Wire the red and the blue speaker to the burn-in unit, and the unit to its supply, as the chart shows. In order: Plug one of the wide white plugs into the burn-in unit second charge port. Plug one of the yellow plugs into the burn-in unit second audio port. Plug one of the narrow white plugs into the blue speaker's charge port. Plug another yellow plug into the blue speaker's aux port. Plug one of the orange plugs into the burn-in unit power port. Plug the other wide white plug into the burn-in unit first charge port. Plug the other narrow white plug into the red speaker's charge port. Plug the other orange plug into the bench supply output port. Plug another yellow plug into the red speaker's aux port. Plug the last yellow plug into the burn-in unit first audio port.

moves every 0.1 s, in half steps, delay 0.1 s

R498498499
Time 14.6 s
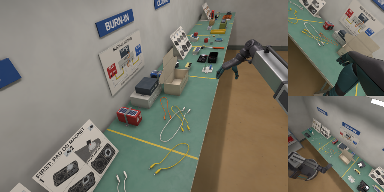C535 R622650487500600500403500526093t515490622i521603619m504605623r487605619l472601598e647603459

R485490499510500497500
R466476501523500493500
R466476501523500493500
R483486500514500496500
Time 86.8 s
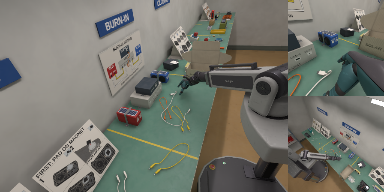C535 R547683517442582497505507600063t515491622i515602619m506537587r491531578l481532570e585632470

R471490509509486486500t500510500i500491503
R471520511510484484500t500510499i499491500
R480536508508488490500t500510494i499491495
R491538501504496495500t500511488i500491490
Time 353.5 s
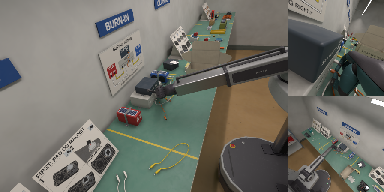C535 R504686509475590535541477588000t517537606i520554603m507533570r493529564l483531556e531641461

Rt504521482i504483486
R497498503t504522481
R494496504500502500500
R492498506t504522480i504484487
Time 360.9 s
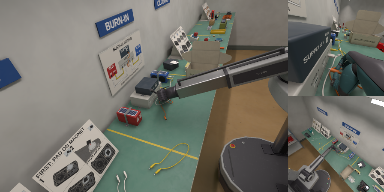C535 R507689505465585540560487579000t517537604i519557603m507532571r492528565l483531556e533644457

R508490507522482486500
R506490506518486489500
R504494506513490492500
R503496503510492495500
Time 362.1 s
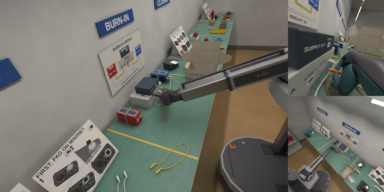C535 R509686507469581550545466583000t517537604i519557603m507532571r492528565l483531556e538648454

R495502502494510492500
R495502502493514489500
R490500503494514487500
R490500505494514487500
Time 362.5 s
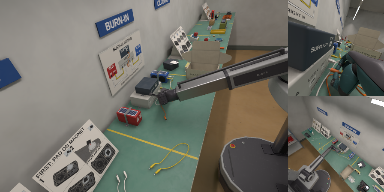C535 R508687507479585549549466580000t517537604i519557603m507532571r492528565l483531556e531647455

R490500505
R489500507
R491502508
R492502506
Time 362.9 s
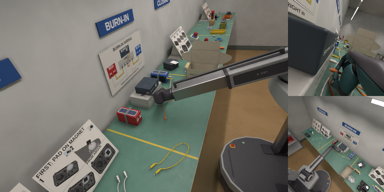C535 R506687508484586548551466579000t517537604i519557603m507532571r492528565l483531556e526646457

R494500504
R495500502
R497500503
R497500503
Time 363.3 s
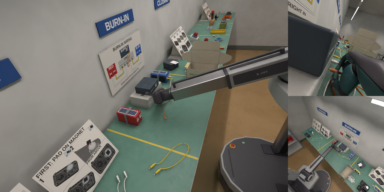C535 R505687509484586548551466579000t517537604i519557603m507532571r492528565l483531556e525647457

R497500503
hold
hold
hold
R497500503500502500500t504517489i504483488m500501499r500501498
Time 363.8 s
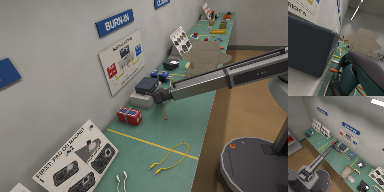C535 R505687509484586548551466579000t516537604i519557603m507532571r492528565l483531556e525647457

R494500504500504500500t504519487i504482486
R492502506499508504500
R492502506497512508500
hold
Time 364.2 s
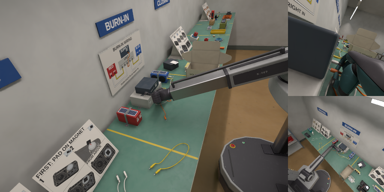C535 R504687509484586548555467577000t516538603i519556603m507533570r492529564l483531556e523646458

hold
hold
R492500504498502499500t506522484i505480483
R492502504497506501500
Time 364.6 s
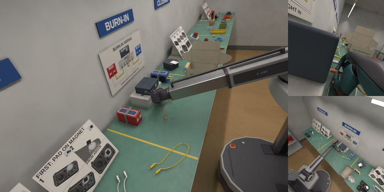C535 R504687509484586548558469575000t516538603i519556603m507533570r492529564l483531556e522646458

R490502505498510506500i505479482
R487502508497514508500t506522484
hold
hold
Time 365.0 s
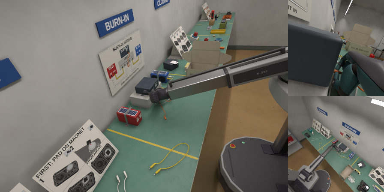C535 R504687509484586548564472572000t515538603i519556603m507533570r492529564l483531556e520646459

hold
hold
R487502508
R484502509
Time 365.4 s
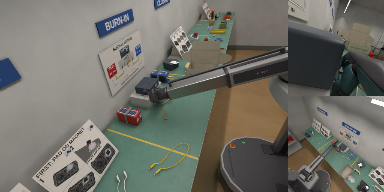C535 R503687510484586548565472571000t514539603i519556603m507533570r492529564l483531556e519646459

R484502509
R487502508
R487504508
hold
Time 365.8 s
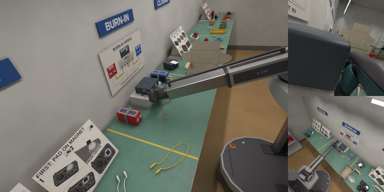C535 R502687510484586548565472571000t513539603i519556603m507533570r492529564l483531556e518646460

R487504506498500499500
hold
R489504507
R494502504
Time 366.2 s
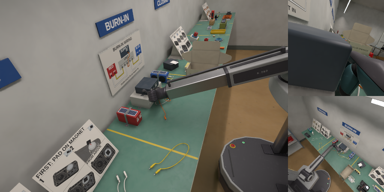C535 R502687510484586548565473571000t513539603i519556603m507533570r492529564l483531556e518646460

R499502502
R502502501
R504502499
hold
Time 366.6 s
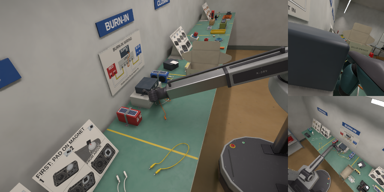C535 R503687510484586548565473571000t514539603i520556603m507533570r492529564l483531556e519645460

hold
R504500501
Rt506522483
Rt504517489i503484488
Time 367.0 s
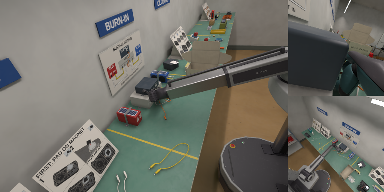C535 R503687510484586548565473571000t514538603i520556603m507533570r492529564l483531556e519645460

R502500501t502506496i501494496r500500499
R502498501t501500500i500501500r500500499l500500499
R503492497t501499500r499500500l499500500
R507484492r499500500l500500501
